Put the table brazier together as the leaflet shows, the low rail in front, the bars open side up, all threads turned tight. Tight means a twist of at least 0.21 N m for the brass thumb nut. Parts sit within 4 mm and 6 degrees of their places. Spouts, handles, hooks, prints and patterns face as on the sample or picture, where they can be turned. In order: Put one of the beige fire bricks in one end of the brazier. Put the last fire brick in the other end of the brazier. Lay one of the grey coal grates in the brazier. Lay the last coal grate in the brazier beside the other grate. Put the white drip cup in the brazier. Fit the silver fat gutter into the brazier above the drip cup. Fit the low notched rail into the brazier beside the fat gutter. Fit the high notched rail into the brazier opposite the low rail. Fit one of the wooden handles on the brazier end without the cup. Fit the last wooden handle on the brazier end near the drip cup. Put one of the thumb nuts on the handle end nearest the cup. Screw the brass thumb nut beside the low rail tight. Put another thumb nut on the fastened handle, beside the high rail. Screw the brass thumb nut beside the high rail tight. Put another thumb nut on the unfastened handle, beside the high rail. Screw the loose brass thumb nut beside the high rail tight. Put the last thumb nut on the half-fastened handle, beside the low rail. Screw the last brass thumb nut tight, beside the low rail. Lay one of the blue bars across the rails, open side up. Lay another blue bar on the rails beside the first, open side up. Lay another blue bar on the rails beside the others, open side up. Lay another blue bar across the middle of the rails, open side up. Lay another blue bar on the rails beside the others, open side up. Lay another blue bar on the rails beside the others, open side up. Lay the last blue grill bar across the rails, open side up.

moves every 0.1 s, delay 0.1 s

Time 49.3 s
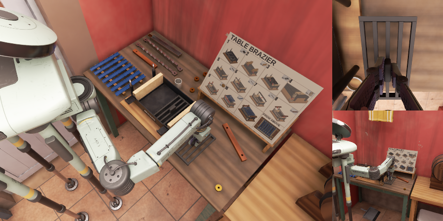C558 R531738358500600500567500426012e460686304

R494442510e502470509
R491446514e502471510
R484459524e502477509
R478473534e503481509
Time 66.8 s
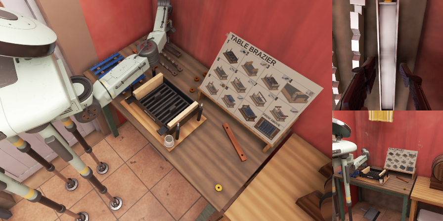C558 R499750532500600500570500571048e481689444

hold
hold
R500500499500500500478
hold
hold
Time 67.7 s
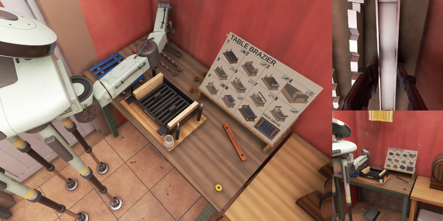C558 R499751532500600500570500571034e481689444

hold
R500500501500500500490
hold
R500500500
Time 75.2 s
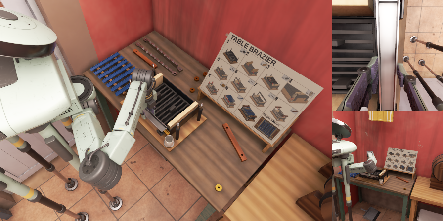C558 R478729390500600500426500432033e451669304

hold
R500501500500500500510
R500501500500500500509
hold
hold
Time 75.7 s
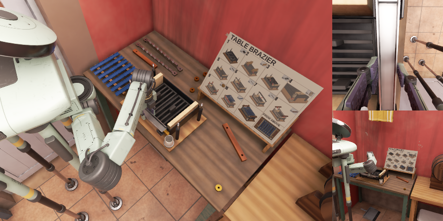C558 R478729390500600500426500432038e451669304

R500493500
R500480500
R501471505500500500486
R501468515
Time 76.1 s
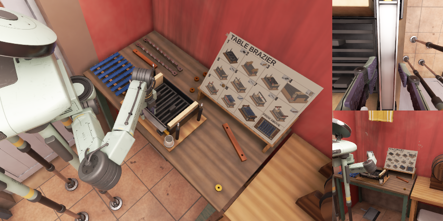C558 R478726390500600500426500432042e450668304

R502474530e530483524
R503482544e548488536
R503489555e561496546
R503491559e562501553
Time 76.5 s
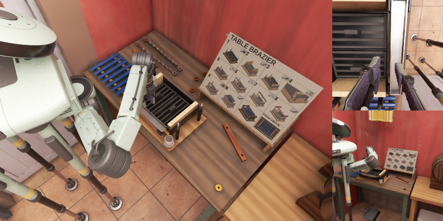C558 R479715401500600500426500432028e461662313

R503492558e553500556
R503492558e540492558
R503492559e535494560
R503492560e532499562
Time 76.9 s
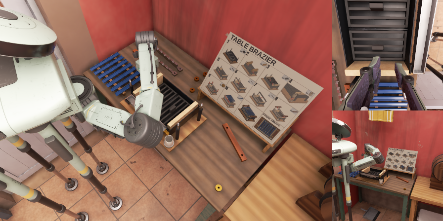C558 R481711424500600499426499432028e483660335

R503495560e525498561
R504497558e517496559
R504501558e518508559
R504508558e516514559
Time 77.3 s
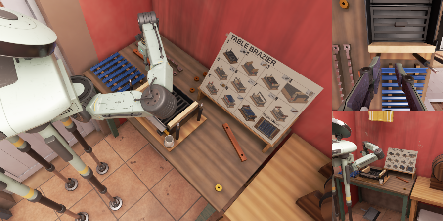C558 R482709449500600499426499432028e494659360

R504518556
R504527552
R503532548
R504536548
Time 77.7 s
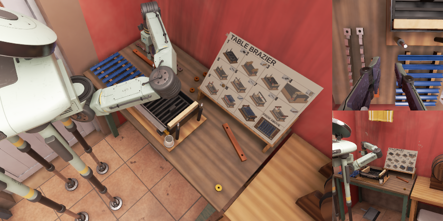C558 R483715471499600499426499432028e499664383

R504537549
R504536547e497518543
R503534543e495517539
R503534539e494517535
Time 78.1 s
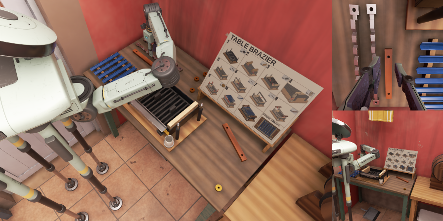C558 R485729491499600499426499432028e499672403

R503531528
R503526515
R503518505
R502508501
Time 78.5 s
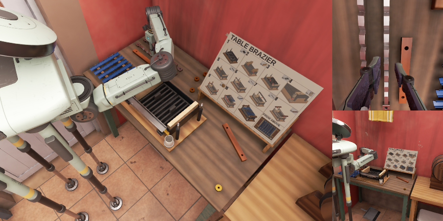C558 R485742503500600499426499432028e498678414

hold
hold
hold
R500508500
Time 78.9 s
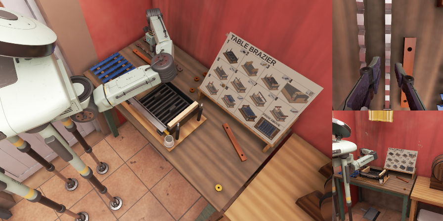C558 R486744504500600500426500432028e498680414

R500516500
R500520500
R500518500
R500513500
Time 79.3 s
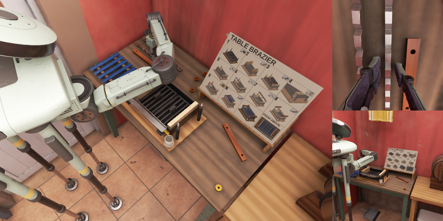C558 R486749504500600500426500432028e498682414

R500510500
hold
hold
hold
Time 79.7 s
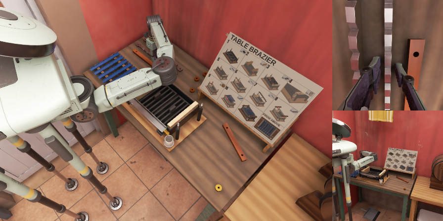C558 R486753504500600500426500432028e499685414

R500500500500501500478
Re499496501
R500500500500500500500
hold
hold
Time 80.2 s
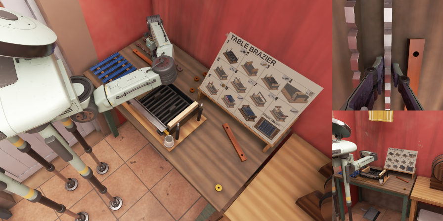C558 R486753504500600500426500433013e499684415

hold
hold
hold
hold
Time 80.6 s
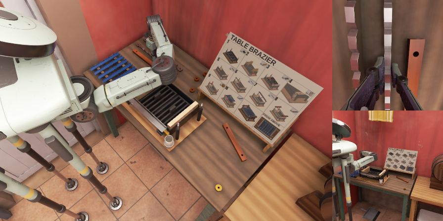C558 R486753504500600500426500433012e499684415

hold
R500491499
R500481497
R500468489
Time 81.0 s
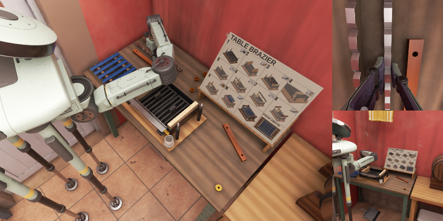C558 R486752503500600500426500433012e499683414

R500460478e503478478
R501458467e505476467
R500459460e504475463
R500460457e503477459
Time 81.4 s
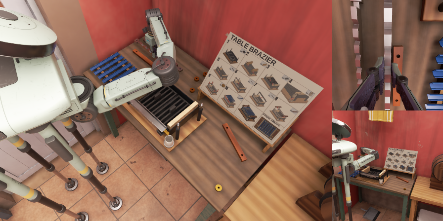C558 R486736494500600501426501433012e500676406

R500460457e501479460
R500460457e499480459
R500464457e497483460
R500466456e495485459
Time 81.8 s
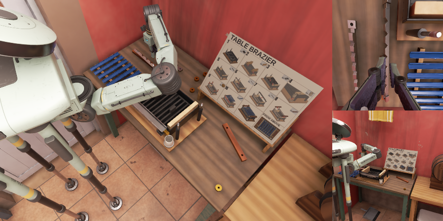C558 R485720476501600501426501433004e500667389

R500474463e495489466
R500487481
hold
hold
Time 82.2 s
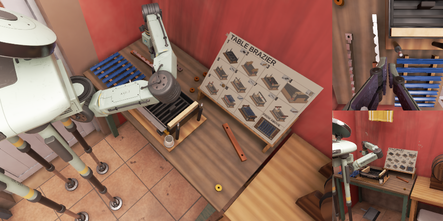C558 R485711464501600501426501433003e498662375

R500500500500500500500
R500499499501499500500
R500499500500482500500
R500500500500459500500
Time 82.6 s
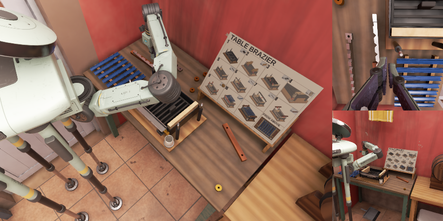C558 R485711465500600501428501431003e498663375

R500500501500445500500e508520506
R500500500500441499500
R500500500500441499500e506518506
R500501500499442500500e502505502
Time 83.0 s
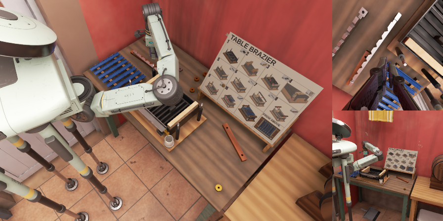C558 R485711465500600501495501400003e501670377

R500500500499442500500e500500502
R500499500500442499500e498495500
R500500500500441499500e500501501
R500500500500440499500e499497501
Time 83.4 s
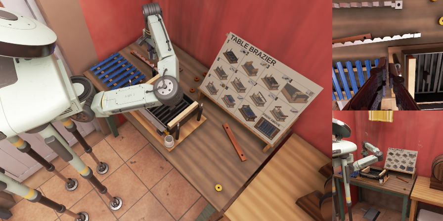C558 R485711465500600501569500428003e502672378

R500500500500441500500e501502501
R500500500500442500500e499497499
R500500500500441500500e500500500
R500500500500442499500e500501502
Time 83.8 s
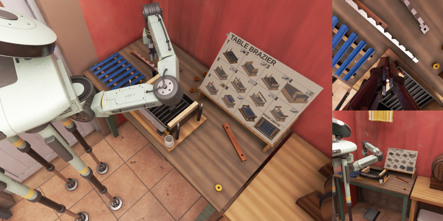C558 R485711465500600501600500503003e502671378

R501504507500458500500e500499505
R502510516501476500526e500499509
R504516526502488501500e502506516
R505521530503489502500e503513523
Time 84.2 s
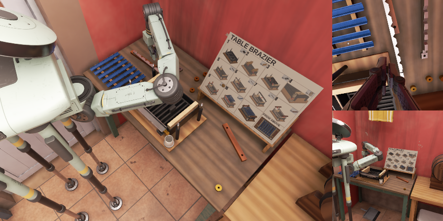C558 R486713468500600501587500550004e502671380

R504528526502489502500
R502536516502489501500
R501540507501490500500
R501539501501491500500e504520498
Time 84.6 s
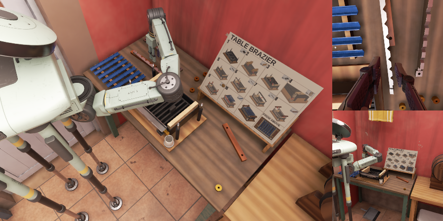C558 R487726478497600503577500564029e504678387

R500532500501493500500
R500524499501495500500
R500513500
hold
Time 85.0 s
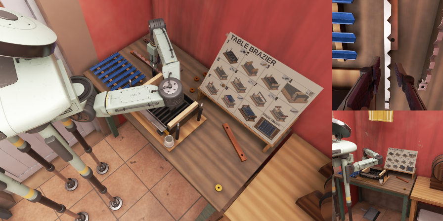C558 R488738478497600504571500571029e505686387

hold
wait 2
R499504500
R499508501499500500500
R499511501
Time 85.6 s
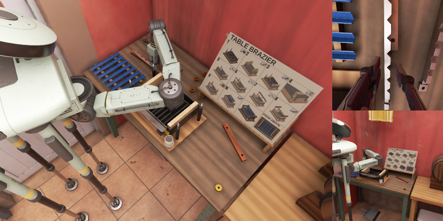C558 R487739478497600504571499571029e505687387

R499511501
R499512500
R499512500
R500512500
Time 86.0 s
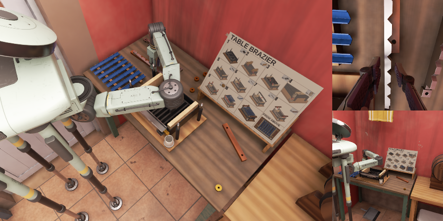C558 R487744478497600503571500571029e505689388

R500510500
R500506500
hold
hold
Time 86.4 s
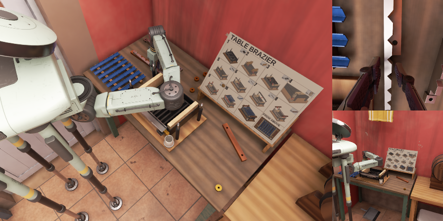C558 R487748478497600503571500571029e506691387

R500500501500500500479
hold
R500500500
hold
hold
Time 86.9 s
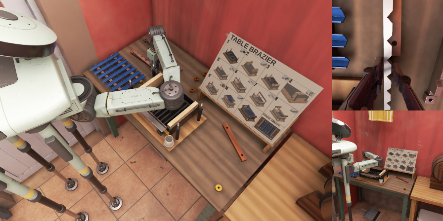C558 R487748478497600503571500571019e506691388

hold
hold
hold
hold
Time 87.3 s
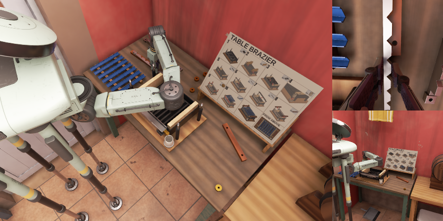C558 R487748478497600503571500571015e506692388

hold
R500493501500500499500e499491501
R500487502501500498500
R500485508505501495500
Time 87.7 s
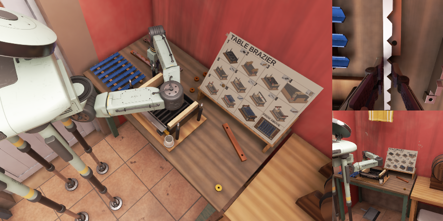C558 R487747478497600503571500571015e505691388

R500488512508501492500
R501495517511501489500
R501499519512501487500
R501501520513502486500
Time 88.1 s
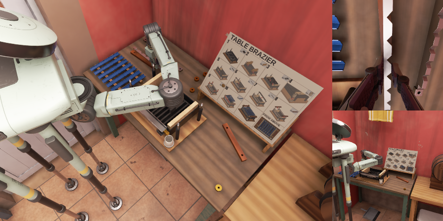C558 R487743483508599512571486569015e505687388

R501500521513502485500
R500501520513502485500e498494509
R500501520513501485500e498495510
R500502519512501487500e498497511
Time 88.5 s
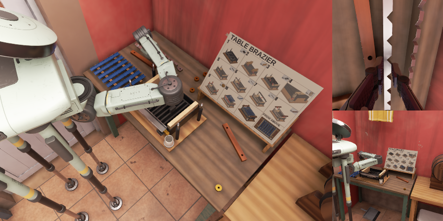C558 R488745491529591528567460562015e505686390

R501504516510501489500
R500507512507501492500
R499509506505500495500
R500508503
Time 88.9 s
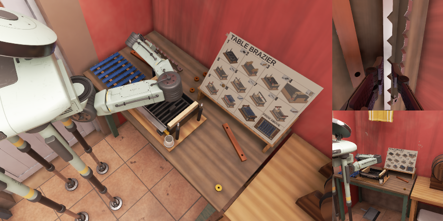C558 R488747498544581540560441554015e504686395

R500507500501500499500
hold
R499501499
hold
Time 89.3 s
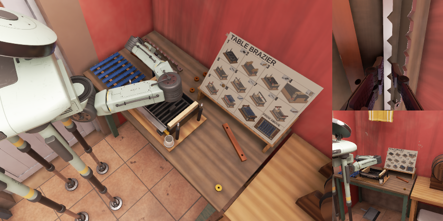C558 R488750499546579541559439553015e504688396

hold
R500500500500500500510
R500499500500500500506
hold
hold
